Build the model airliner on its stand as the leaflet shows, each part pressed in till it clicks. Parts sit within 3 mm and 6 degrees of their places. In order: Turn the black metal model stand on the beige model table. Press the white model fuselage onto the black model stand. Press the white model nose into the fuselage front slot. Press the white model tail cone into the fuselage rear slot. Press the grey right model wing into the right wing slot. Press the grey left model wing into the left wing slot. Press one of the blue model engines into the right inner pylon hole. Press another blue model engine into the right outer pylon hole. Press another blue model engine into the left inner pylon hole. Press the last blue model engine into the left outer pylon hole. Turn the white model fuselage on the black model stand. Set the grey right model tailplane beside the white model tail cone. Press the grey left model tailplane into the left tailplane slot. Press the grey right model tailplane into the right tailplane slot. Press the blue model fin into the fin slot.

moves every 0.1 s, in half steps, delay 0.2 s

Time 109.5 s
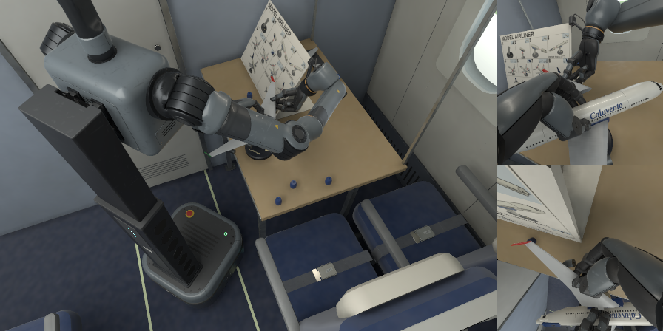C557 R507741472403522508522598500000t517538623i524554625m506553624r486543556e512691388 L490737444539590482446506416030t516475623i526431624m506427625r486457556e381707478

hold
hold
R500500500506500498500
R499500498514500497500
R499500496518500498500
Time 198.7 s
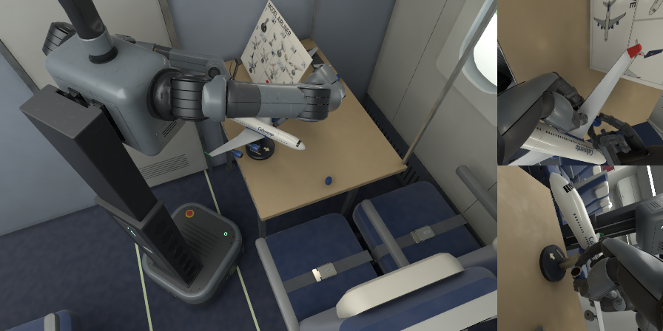C557 R511745455453585525435486426006t515538621i526576625m506545564r486543556e526661394 L493742466582517446510402485004t515464623i524443625m506443625r486457556e371693500

Ri500499500 Li500495500m500495500r500501505
Ri500497500 Lt501503501r500501505
Ri500496500 L498500501r500501505
R508490497t501501499i500496500 L486500509r500501504
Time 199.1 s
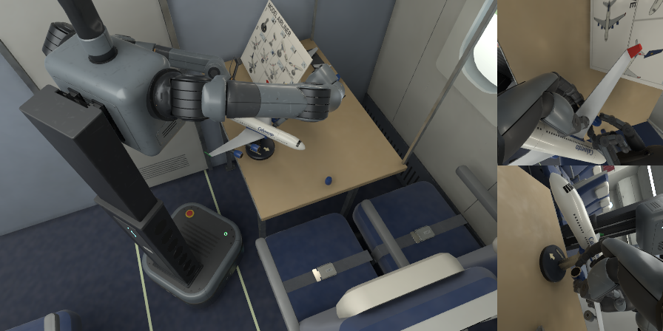C557 R511744455453585525435486426007t515537620i526575625m506545564r486543556e526661394 L493742466582516446510402485016t516470623i525437624m506437625r487458562e371693500

R514476493i500496500 L471500519r500501503
R518468491i500495499 L460498525r500501502
R519468489 L456498527
R518470491t500491503i500499500m500499505r500499504 L459500528
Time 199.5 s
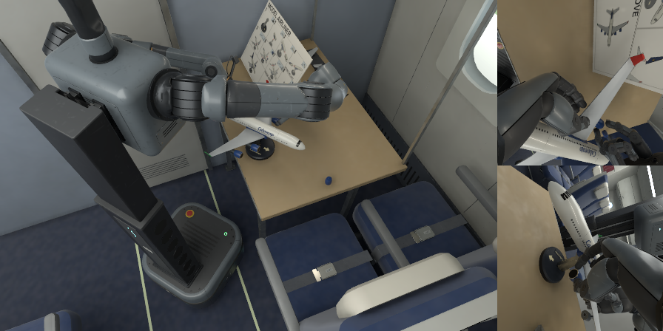C557 R514739453453585525435486426003t516538619i526570624m506545564r486543556e526659393 L487742470582517446510402485016t516469623i525437624m506437625r487460566e366693501

R514476493t500486504m500500506r500498506 L461502527
R509486495t500486503m500500506r500498508 L464500524
R504496499t501491502m500500506 L471500519
Rm500499505r500500504 L484500510
